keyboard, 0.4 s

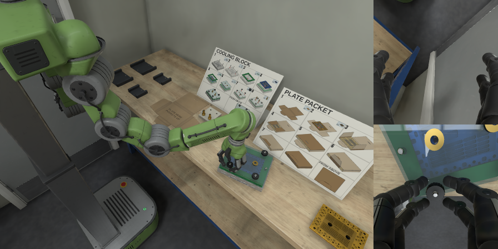R 184 759 518, 0 100 0, 71 0 -71, 20, tips 19 -18 146, 18 18 147, -18 18 147, -18 -18 146. L -719 841 1043, 0 100 0, -100 0 1, 126, tips 18 74 147, 18 -74 147, -18 -74 147, -18 74 147. Base. Camera 832, 0 71 70, 100 0 0

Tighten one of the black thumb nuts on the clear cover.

R> w1 x13 thumb 0 7 0 index 0 -8 0 middle 0 -9 0 ring 0 6 0
